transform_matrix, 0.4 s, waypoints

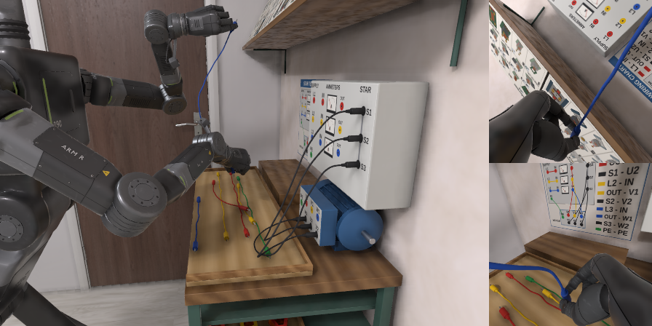R 485 217 119, -9 67 -74, 96 27 12, 2, tips 15 33 124, 16 56 125, 7 45 63, -10 43 56, -22 42 51. L 490 241 565, 78 61 13, -62 79 2, 1, tips 13 -35 124, 16 -58 126, 7 -44 66, -10 -42 59, -21 -40 53. Base. Camera 415 -754 418, 11 96 -28, 99 -11 -1
right matrix: -0.278 0.956 -0.092 0.485 0.692 0.266 0.671 0.217 0.666 0.123 -0.736 0.119; gripper: 0.002; thumb: 0.015 0.033 0.124; index: 0.016 0.056 0.125; middle: 0.007 0.045 0.063; ring: -0.010 0.043 0.056; little: -0.022 0.042 0.051
left matrix: 0.091 -0.616 0.782 0.490 0.097 0.787 0.609 0.241 -0.991 0.020 0.132 0.565; gripper: 0.001; thumb: 0.013 -0.035 0.124; index: 0.016 -0.058 0.126; middle: 0.007 -0.044 0.066; ring: -0.010 -0.042 0.059; little: -0.021 -0.040 0.053
base: 0.000 0.000 0.000

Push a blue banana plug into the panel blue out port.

right matrix: -0.469 0.878 0.094 0.476 0.762 0.349 0.545 0.142 0.446 0.327 -0.833 0.164; gripper: 0.000; thumb: 0.017 0.044 0.121; index: 0.018 0.045 0.121; ring: -0.011 0.042 0.056; little: -0.021 0.042 0.051
left matrix: -0.092 -0.537 0.839 0.467 0.022 0.841 0.541 0.196 -0.996 0.068 -0.065 0.496; gripper: 0.000; thumb: 0.014 -0.042 0.122; index: 0.017 -0.051 0.124; ring: -0.010 -0.042 0.058
